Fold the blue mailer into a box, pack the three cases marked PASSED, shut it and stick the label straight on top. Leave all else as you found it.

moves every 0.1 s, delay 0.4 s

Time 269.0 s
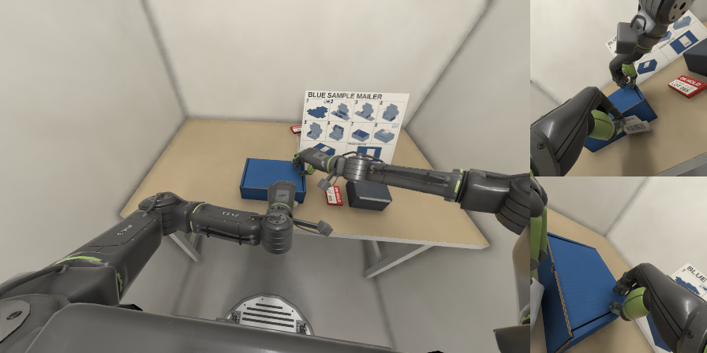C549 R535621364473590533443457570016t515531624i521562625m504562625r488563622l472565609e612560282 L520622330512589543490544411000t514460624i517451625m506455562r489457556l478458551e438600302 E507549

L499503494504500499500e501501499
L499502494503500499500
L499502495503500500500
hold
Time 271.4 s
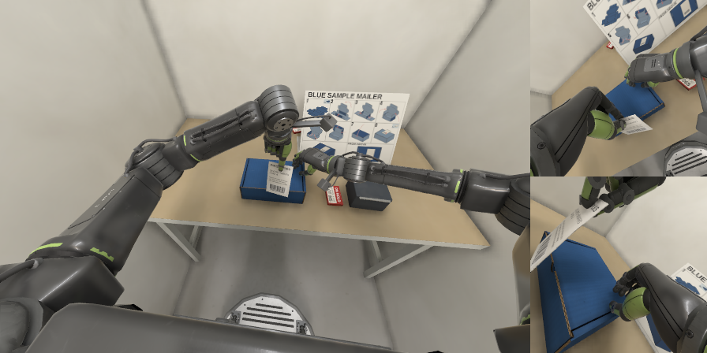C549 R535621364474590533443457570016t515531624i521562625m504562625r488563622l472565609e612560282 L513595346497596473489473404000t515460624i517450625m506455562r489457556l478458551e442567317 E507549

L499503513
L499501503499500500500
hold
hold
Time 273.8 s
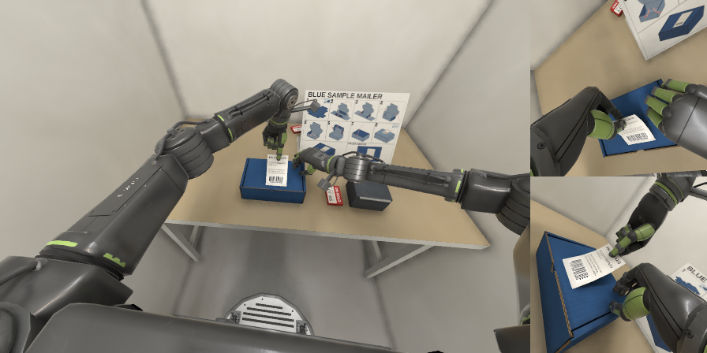C549 R535621363473590533443457570016t515531624i521562625m504562625r488563622l472565609e612560282 L513610369500588453515454413000t515460624i517450625m506455562r489457556l478458551e462562317 E507549

L499509505e512499498
L499507503
L499503501
L499501500
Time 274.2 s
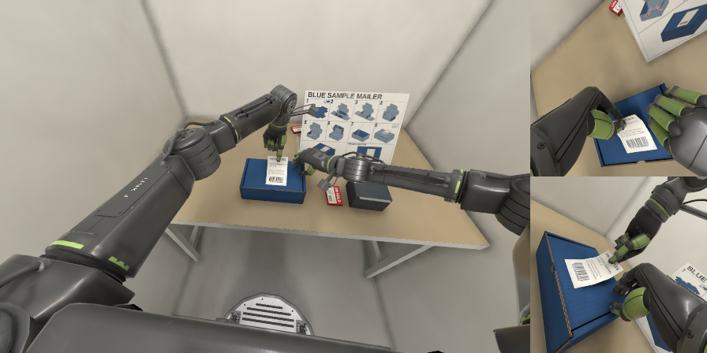C549 R535621363473590533443457570016t515531624i521562625m504562625r488563622l472565609e612560282 L514616373500588453515454413000t515460624i517450625m506455562r489457556l478458551e467561316 E507549

hold
hold
R498496498500501500500t500495502
R496489495501503501500
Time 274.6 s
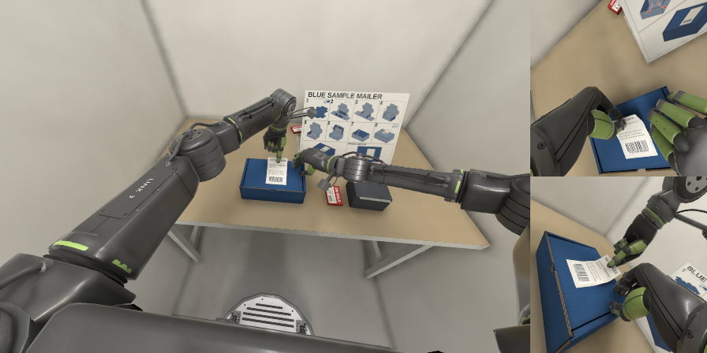C549 R535621363473590533443457570016t515531624i521562625m504562625r488563622l472565609e612560282 L514618374500588453515454413000t515460624i517450625m506455562r489457556l478458551e468561315 E507549

R491486490503507502500t500497501
R486488483505512503500t500503499
R484490481507515504500t500504499
R482493482508517504500t500504499
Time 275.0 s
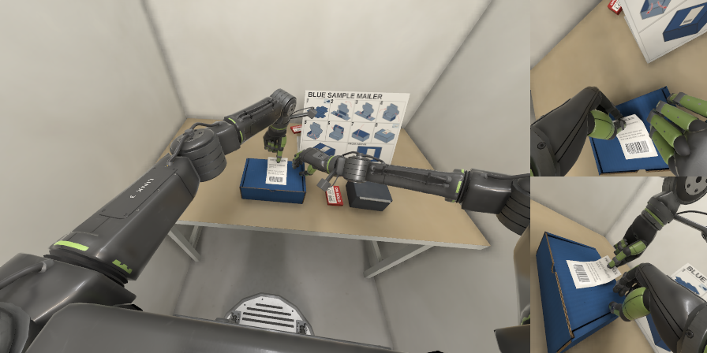C549 R535619362474590534445457571021t515527626i521562625m504562625r488563622l472565609e613560280 L514618374500588453515454413000t515460624i517450625m506455562r489457556l478458551e469561315 E507549

R478496488508518503500
R475498494507518503500
R474499498506517502500
R475500500505517501500
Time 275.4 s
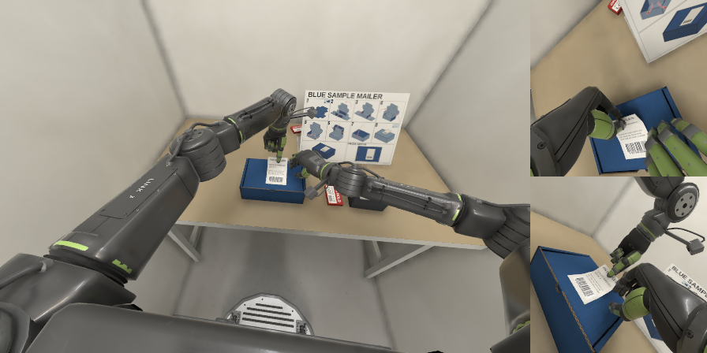C549 R529616356478585547462448577018t515530625i521562625m504562625r488563622l472565609e613578275 L514618374500588453515454413000t515460624i517450625m506455562r489457556l478458551e469561315 E507549

R479503501504514501500
R485506501503510500500
R491509501
R494511501e493503502
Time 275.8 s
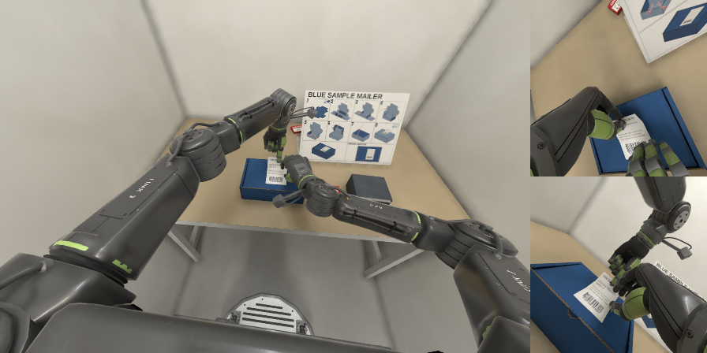C549 R519615355489580559485440579017t515531625i521562625m504562625r488563622l472565609e600593278 L514618374500588453515454413000t515460624i517450625m506455562r489457556l478458551e469561315 E507549

R496509501500500500500
R498506501
R499503500
hold
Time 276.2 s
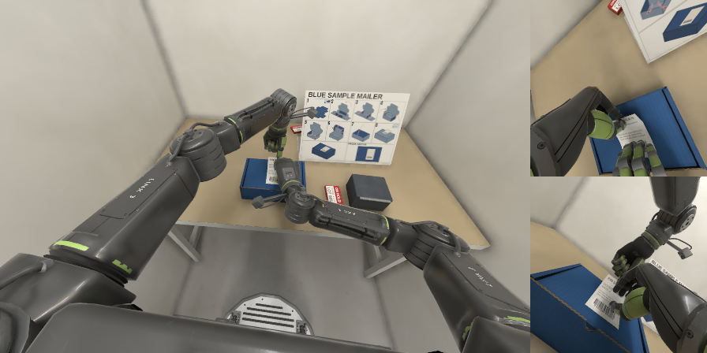C549 R515619356494579561492438578017t515531625i521562625m504562625r488563622l472565609e593598280 L514618374500588453515454413000t515460624i517450625m506455562r489457556l478458551e469561315 E507549

hold
L499499498
R499499499
R498499499
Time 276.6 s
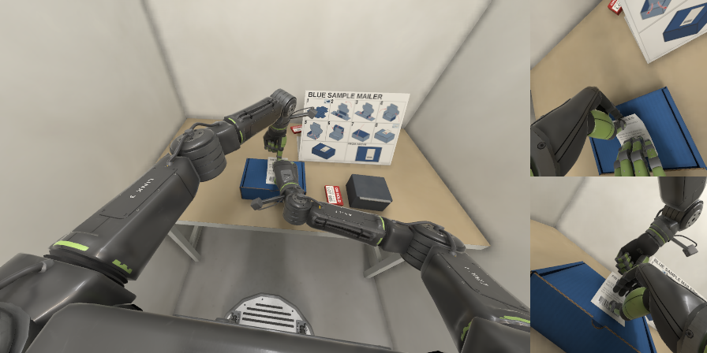C549 R514621357494579561492438578016t515532624i521562625m504562625r488563622l472565609e591599280 L514618374500588453515454413000t515460624i517450625m506455562r489457556l478458551e469561315 E507549

hold
hold
hold
R499501499
R499502499t499499500
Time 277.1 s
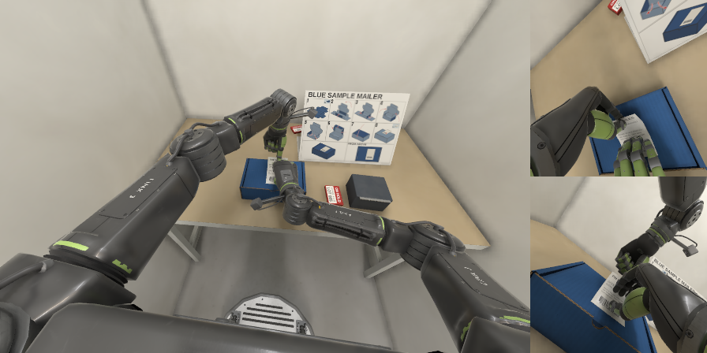C549 R514621357494579561492438578016t515532624i521562625m504562625r488563622l472565609e591599280 L514618374500588453515454413000t515460624i517450625m506455562r489457556l478458551e469561315 E507549

hold
Rt500497501
hold
Rt500496501
hold
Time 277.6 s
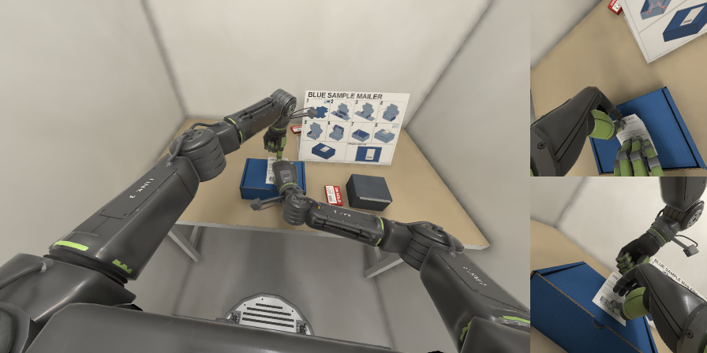C549 R514621357494579561492438578014t515533624i521562625m504562625r488563622l472565609e591599280 L514618374500588453515454413000t515460624i517450625m506455562r489457556l478458551e469561315 E507549

R500502500t500495501
R500504500
Rt500495501
Rt500494501
Rt500493501
hold
Rt500492502 Lt505487495i503514494
Lt502496498i501505498
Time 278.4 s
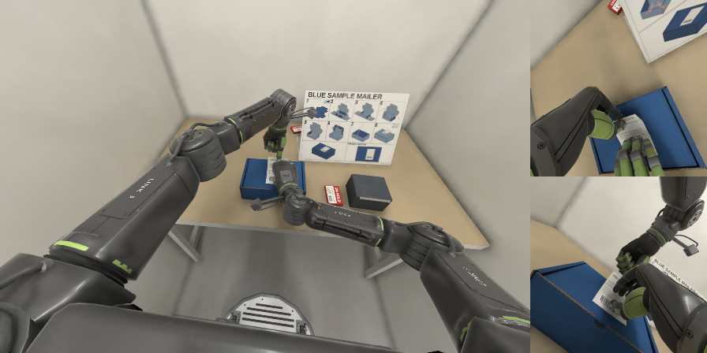C549 R514622357494578562492438578014t515534624i521562625m504562625r488563622l472565609e591599280 L514618374500588453515454413000t515460624i517450625m506455562r489457556l478458551e469561315 E507549

Rt500491502 Lt500501500i500499500
Lt500503500i499497500
Rt500490502 Lt500505500i499495500
Lt500511500i498486499m500501505r500500503l501502503
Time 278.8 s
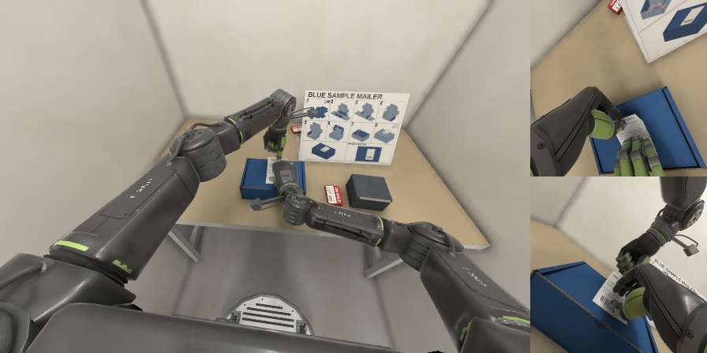C549 R514622357494579562492438578014t515534623i521562625m504562625r488563622l472565609e591599280 L514618374500588453515454413000t515460624i517450625m506455562r489457556l478458551e469561315 E507549

Rt500490502 Lt500508501i498484500m500501504r500501504l500501503
Rt500489502 Lt500504501i498484500m500501508r500502507l501502505
Li499490500m500500505r500501504l500501503
Lr500499504l500500502
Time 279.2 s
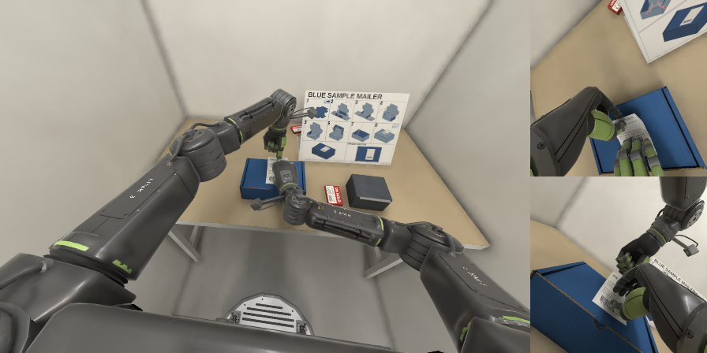C549 R514622357494578562492438578014t515533624i521562625m504562625r488563622l472565609e591599280 L514618374500588453515454413000t515464624i517447625m506455562r489457556l478458551e469561315 E507549

Rt499488503 Lm500500502r500500502l501501503
L499497502502500499500i499499501m500500502r500500502
L500496504505500499500i500504501m500500502l501501503
Rt499487502 L500495507509500499500i500507501m500500502r500500501
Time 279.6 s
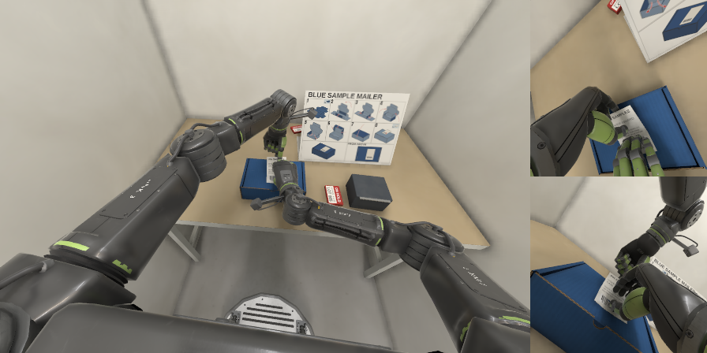C549 R514622357494578562492438578014t515533624i521562625m504562625r488563622l472565609e591599280 L514618374500588453515454413010t515470625i515432624m506456570r490459562l478460556e469562315 E507549

L500494511513500499500m500500502r500501501
Rt499486502 L500493513516500498500
Rt499486501 L500491514516501498500i500502500r500501501e482497503
L498488511515504498500
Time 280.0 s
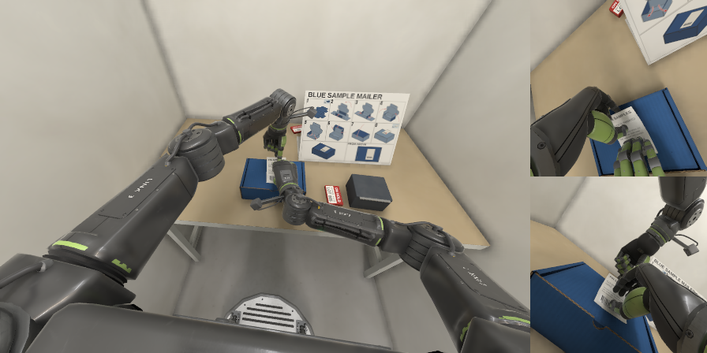C549 R514621357494578562492438578014t515533625i521562625m504562625r488563622l472565609e591599280 L514617376501591458515458410011t515470625i515431625m506456572r490459565l479461559e466562316 E507549

Rt499485501 L495485507513508499500
L490484501510513500500
L485482496508515500500
L476484490507512500500
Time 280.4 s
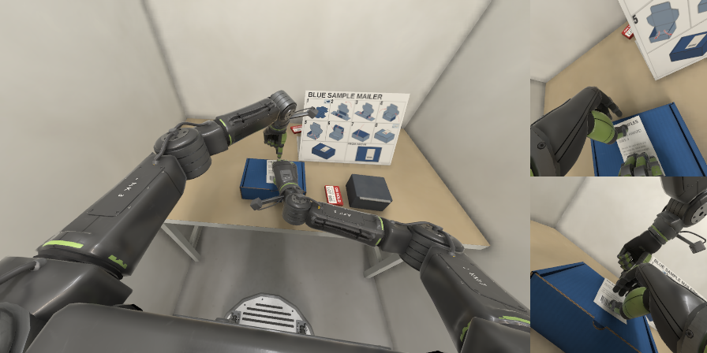C549 R514621357494578562492438578015t515533624i521562625m504562625r488563622l472565609e591599280 L514614382502598479513479403008t515470625i515436626m506457574r490460566l479461559e457561317 E507549

L467488485507508500500
L467493484505504500500
Rt499485503 L473496486503501499500e466497493
L486498491e483498496
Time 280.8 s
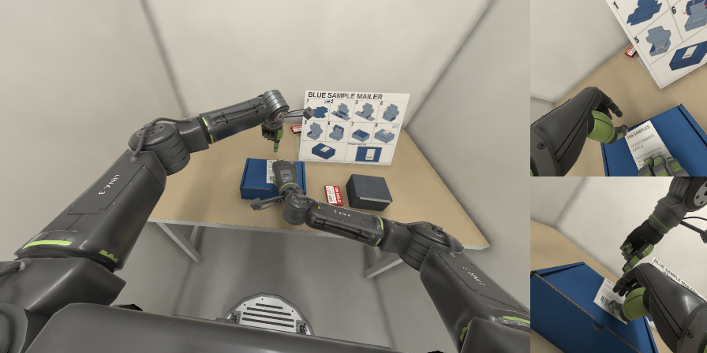C549 R514621357494578562492438578016t515532624i521562625m504562625r488563622l472565609e591599280 L509608383500600493494493400008t515470625i515437626m506456574r490460566l479461560e442559318 E507549

hold
hold
hold
hold
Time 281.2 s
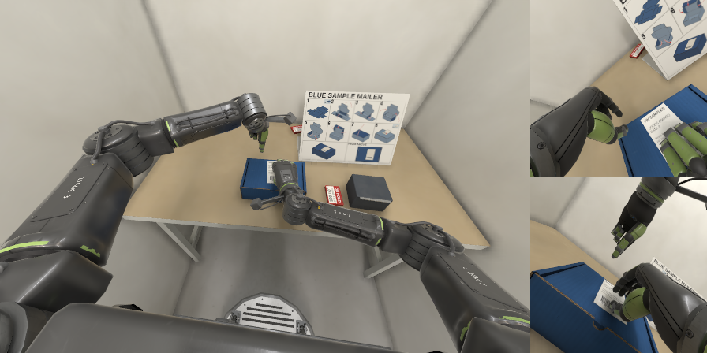C549 R514621357494578562492438578016t514532624i521562625m504562625r488563622l472565609e591599280 L497605378500600501489501401008t515470625i515437626m506456574r490460566l479461560e427559315 E507549

hold
hold
hold
hold
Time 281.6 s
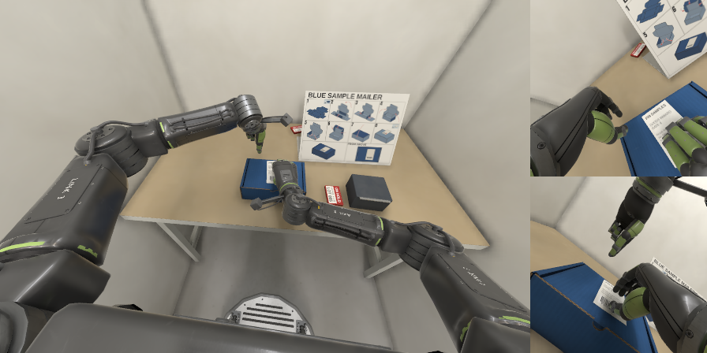C549 R514621357494578562492438578016t515531625i521562625m504562625r488563622l472565609e591599280 L497606377500600500489500401008t515470625i515437626m506456574r490460566l479461560e427559315 E507549

R500504498 L505503500496500501500
L511507500492500501500
L518513499487500502500
Rt500486501 L522517499484500502500
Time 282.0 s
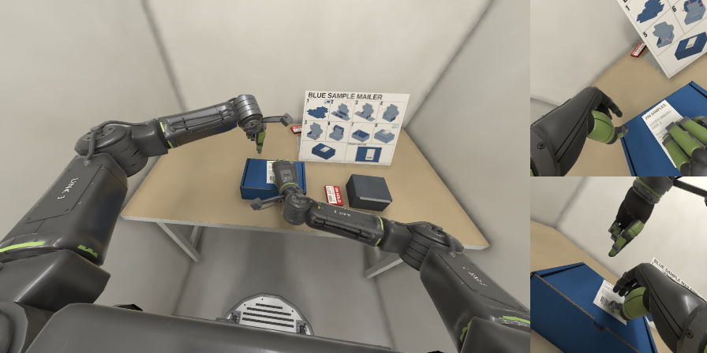C549 R514621357494578562492438578016t515531625i521562625m504562625r488563622l472565609e591599280 L497606377500600500489500401008t515470625i515437626m506456574r490460566l479461560e427559315 E507549

Rt500487501 L523518498484500502500
R500504498 L521518498487500501500
Rt500487502 L517517497492500501500
Rt500488502 L512515497
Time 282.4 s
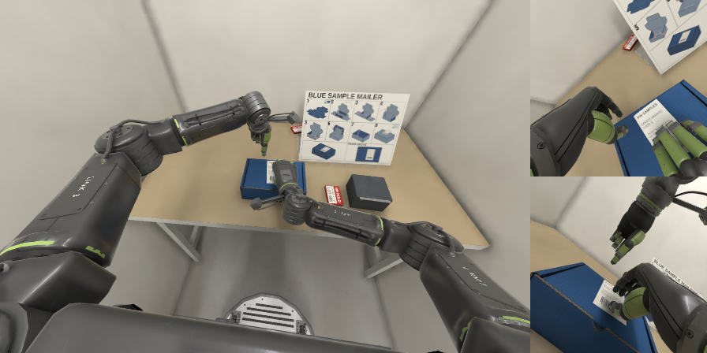C549 R514621357494578562492438578017t515531625i521562625m504562625r488563622l472565609e591599280 L503611377498598482490482402008t515470625i515437626m506456574r490460566l479461560e439561317 E507549

L506511498
L502508499
L501505499
Rt500489502 L500503499
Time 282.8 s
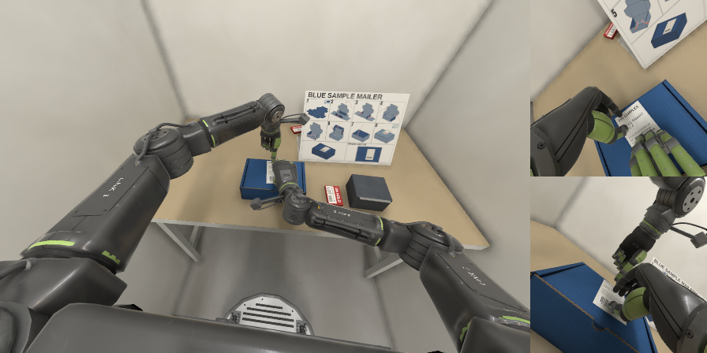C549 R514621357494578562492438578017t515531624i521562625m504562625r488563622l472565609e591599280 L511619376496595469490469406008t515470625i515437626m506456574r490460566l479461560e451563317 E507549

hold
hold
Rt500490502 L500499499
L501499499
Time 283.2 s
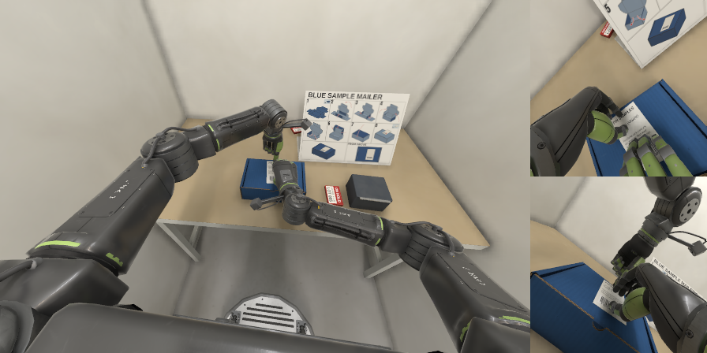C549 R514621357494578562492438578017t515531624i521562625m504562625r488563622l472565609e591599280 L512622376496595469490469405008t515470625i515437626m506456574r490460566l479461560e453565317 E507549

L502499499
L503499499
L503499499i500499500
L503499499i500499499
L502500499
L501499499
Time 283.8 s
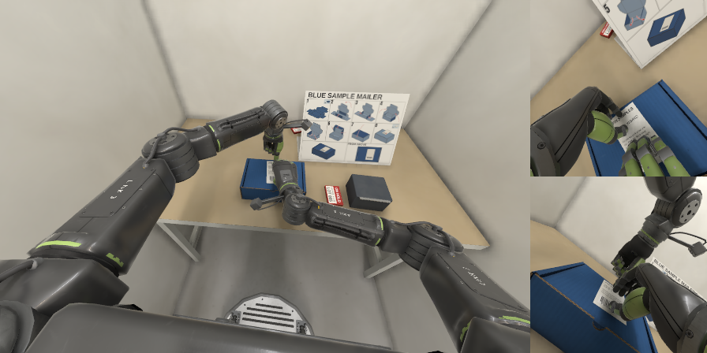C549 R514621357494578562492438578016t515531624i521562625m504562625r488563622l472565609e591599280 L512622376496595469490469405007t515470625i515437626m506456574r490460566l479461560e454565317 E507549

Rt500490502 Li500499501
L500499499i500500501
hold
Rt500490501
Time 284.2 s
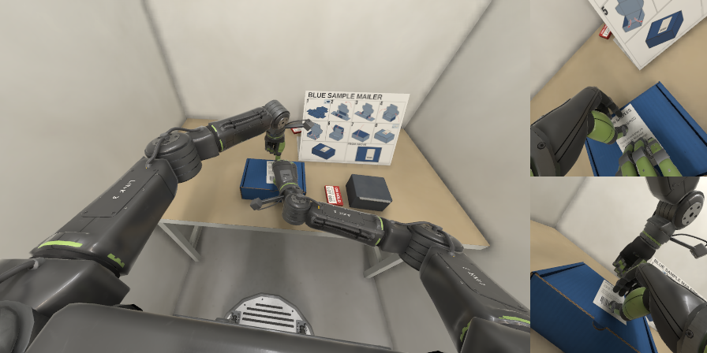C549 R514621357494578562492438578016t515531624i521562625m504562625r488563622l472565609e591599280 L514622376496595469490469405008t515469625i515437625m506456574r490460566l479461560e455565317 E507549

hold
hold
R500503498 L500500498
Rt500491502 Li499499500
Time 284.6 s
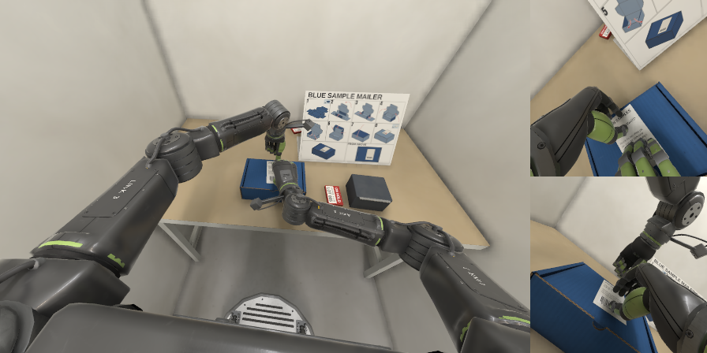C549 R514621357494578562492438578016t515531625i521562625m504562625r488563622l472565609e591599280 L514622376497595470490469405008t515469625i515437626m506456574r490460566l479461560e455565317 E507549

L499500498
hold
hold
hold
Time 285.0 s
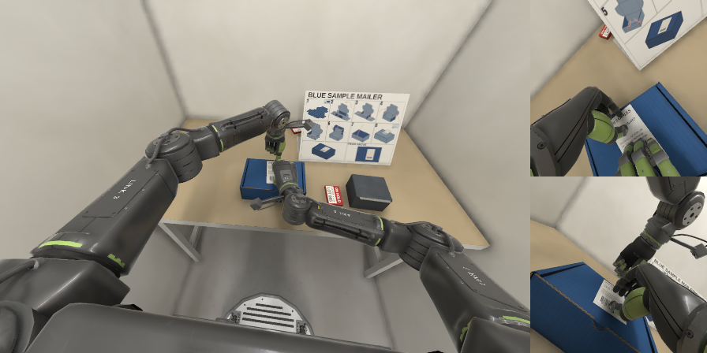C549 R514621357494578562492438578016t515531624i521562625m504562625r488563622l472565609e591599280 L514622376497595470490469405007t515469625i515437626m506456574r490460566l479461560e455565317 E507549

R500496496 L499493499501500500500
R501490492501501500500t500491501 L497486500503500500500
R504487480504502500500 L495481501508500499500e484490502
R506487468507503501500t500503500e509506489 L492482501512500498500
R506492468507503501500t500507499 L490485501515500498500
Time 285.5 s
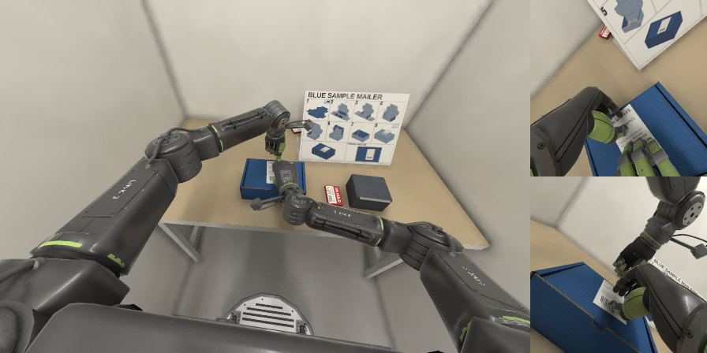C549 R514621356494579561492438578018t515529625i521562625m504562625r488563622l472565609e591599280 L514621375496595470490470405008t515469625i515437625m506456574r490460566l479461560e454565317 E507549

R505496475505503500500t500507499 L490488502516500498500
R503499486t500505499 L492492502513500498500
R500499496501500500500 L495494502509500499500
R500499500 L498497501
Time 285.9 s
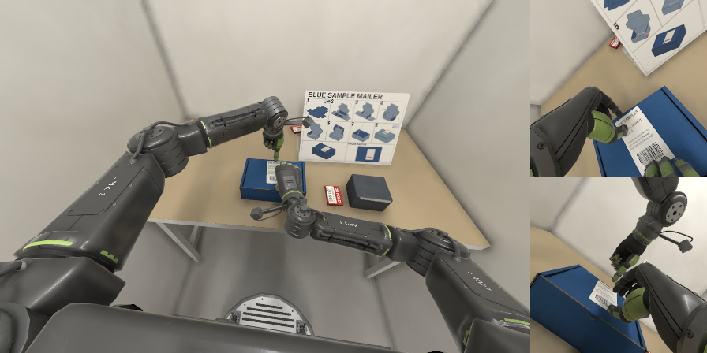C549 R516616346495573568495432573021t515526625i521562625m504562625r488563622l472565609e594601276 L511614377498599486490486402008t515469625i515437626m506456574r490460566l479461560e445561318 E507549

hold
hold
hold
hold
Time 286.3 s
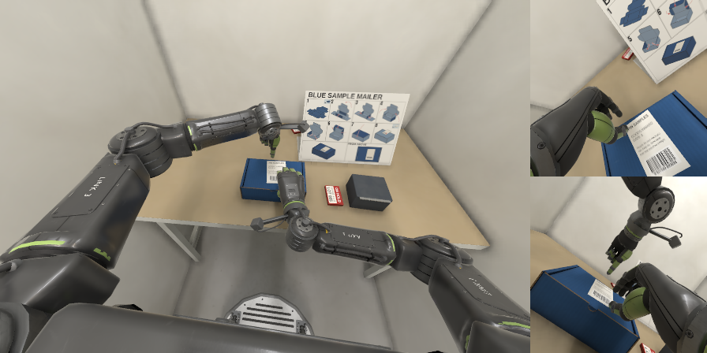C549 R517616343496572569496430572017t515531624i521562625m504562625r488563622l472565609e595603274 L509612379500600500489500401008t515469625i515437626m506456574r490460566l479461560e439561317 E507549

hold
Lt500501500i500498500m500500501
Lt500510501i500487502m499499511r500501505l500500501
Lt500525502i500474502m498491532r499498527l501502514
Lt500536499i504467500m497463547r497471551l499490538
Lt501532498i503472497m498441539r498443550l494458547
Lt501521496i506482496m499447519r499443529l492438530
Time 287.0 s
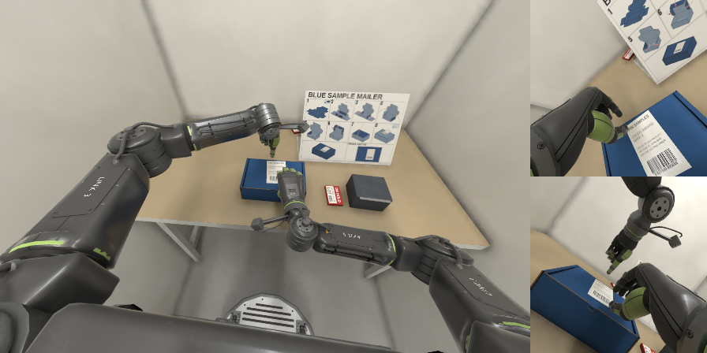C549 R517616343496572569496431572016t515531624i521562625m504562625r488563622l472565609e595603274 L509612379500600500490500401009t515470625i515436626m506456575r490460566l479461560e439561317 E507549

Lm501472504r500462506l494448508
Lt500504499m501489499r500483498l499473495
Lr500489499l501490496
Lt500498501i500501501m500500499r500496499l500497498
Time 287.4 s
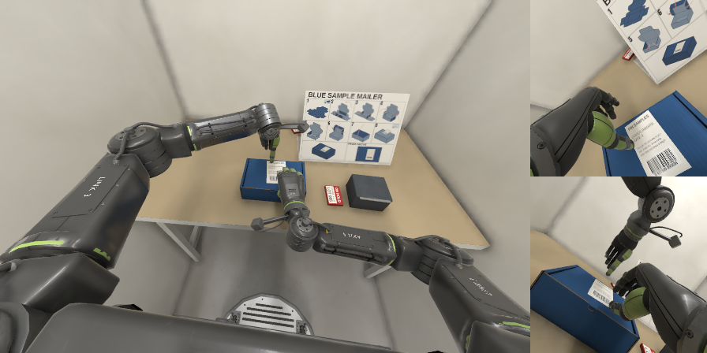C549 R517616343496572569496431572016t515531624i521562625m504562625r488563622l472565609e595603274 L509612379500600500489500401084t515506625i518400626m503413625r487424622l476440606e439561317 E507549

R500500497503501500500 Lt500490502i500510502m500505500r500504500l500504502
R500501494506502500500 Lt500496501r500504500
R501503489511503500500 Lt500494500i500507500m500506500r500505500l500505502
R501505486516504500500e496513489 Lt500496500i500503500m500505500r500504500l500504502
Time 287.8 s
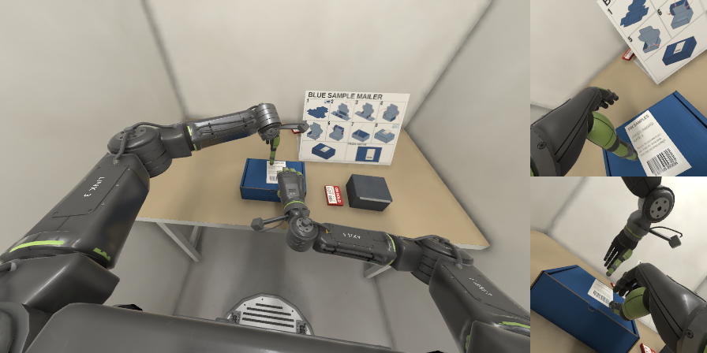C549 R517616343496572569496430572016t515531624i521562625m504562625r488563622l472565609e595603274 L509612379500600500489500401096t515512623i521395624m504394625r488395622l473399604e439561317 E507549

R501505484518504500500e494514489 Li500503500m500505500r500504500
R501505484519504500500e493514489 Lt500495500i500505500m500505500r500504500l500507502
R503508484514504500500e495511489 Lt500496500m500505500r500504500l500508501
R505511485 Lt500496500i500504500m500505500r500504500l500507501
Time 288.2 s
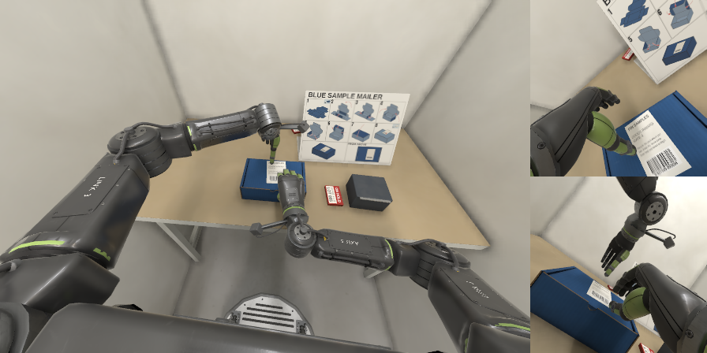C549 R518617340499563578498422563016t515531624i521562625m504562625r488563622l472565609e594607270 L509612379500600500489500401087t515505624i521404626m504401625r488400622l473405607e439561317 E507549

R507515487496499501500 Lt499496500i500504500m500505500r500505500l500505500
R510521489487497501500 Lt499496500i500505500m500505500r500505500l500505500
R510526496484497500500 Lt500496500i500504500m500505500r500505500l500505500
R508529506485498500500e508495500 Lt500496500i500505500m500505500r500505500l500505500
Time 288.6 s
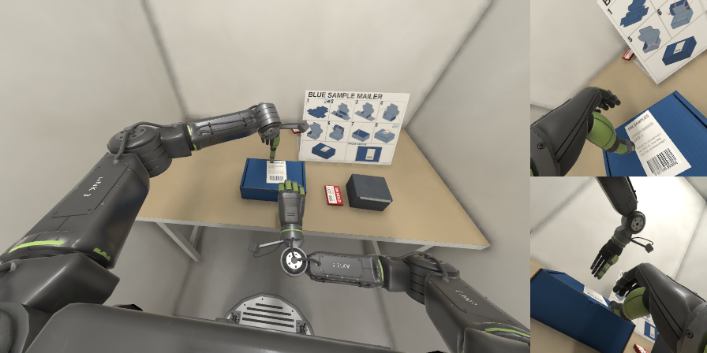C549 R518619335503545589501411545016t515531624i521562625m504562625r488563622l472565609e592611267 L509612379500600500489500401077t516499625i521409626m504406625r488405622l473412609e439561317 E507549

R505522511490499500500 L499499499t500496500i500505500m500505500r500505500l500505500
R503510512495500500500 Lt500496500i500505500m500505500r500505500l500505500
R501503508 Lt500496500i500505500m500505500r500505500l500505500
Lt500496500i500505500m500505500r500505500l500505500
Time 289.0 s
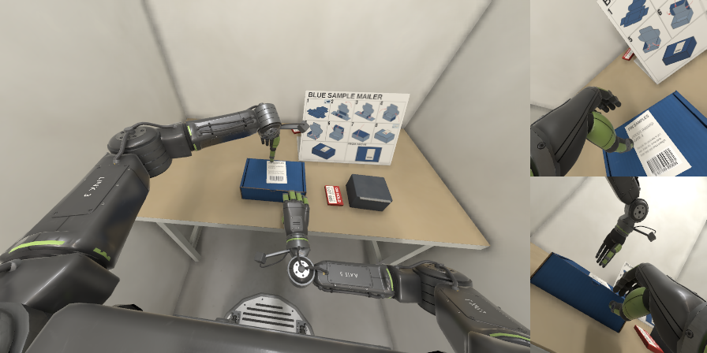C549 R522630331500559581500419559016t515531624i521562625m504562625r488563622l472565609e597610263 L509612379500600500489500401066t515495625i521414626m504413625r488411622l473420609e439561317 E507549

Lt500496500i500505500m500505500r500505500l500505500
L500499499t500495500i500505500m500505500r500505500l500505500
Rm500502500 L506504499t500495500i500505500m500505500r500505500l500505500
R500499500 L515510499t500495500i500506500m500505500r500505500l500505500
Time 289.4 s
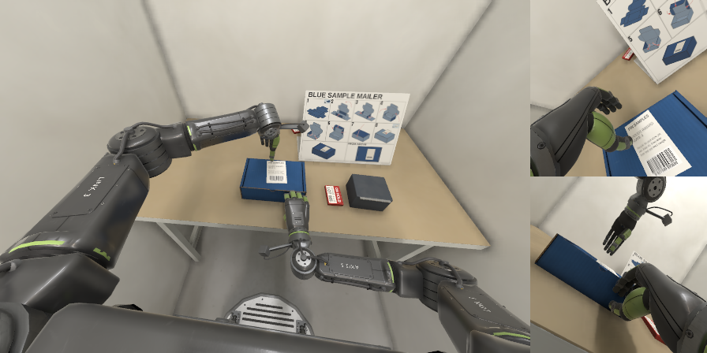C549 R524635335500564576500424564016t515531624i521562625m504561625r488563622l472565609e597610264 L509612379500600500489500401055t515490625i521421626m504419625r488417622l472426609e439561317 E507549

L521515498t500495500i500506500m500505500r500505500l500505500
L521514499t500495500i500506500m500505500r500505500l500505500
Rm499503501 L515510499t500495500i500506500m500505500r500505500l500505500
Lt500495500i500506500m500505500r499505500l500505500
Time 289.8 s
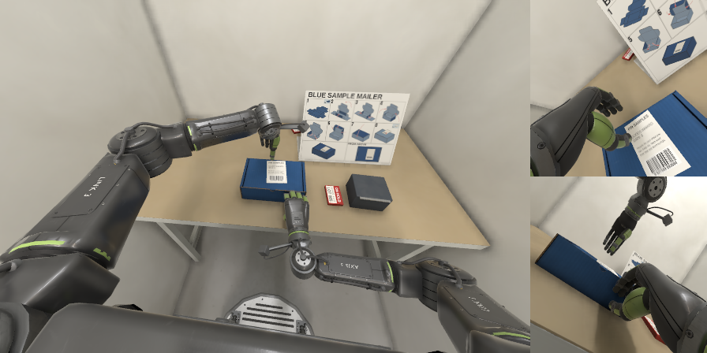C549 R524635336500564577500423564016t515531624i521562625m504561625r488563622l472565609e597610264 L511613379500600500490500401044t515485625i521427626m504425625r488423622l472432609e442563318 E507549

Rm499503502 Lt500494500i500506500m500505500r499505500l500505500
Rm500504502 Lt500494500i500506500m499505500r500505500l500505500
Lt500494500i500506500m499505500r500505500l501505500
Lt500494500i500506500m500505500r500506500l501505500
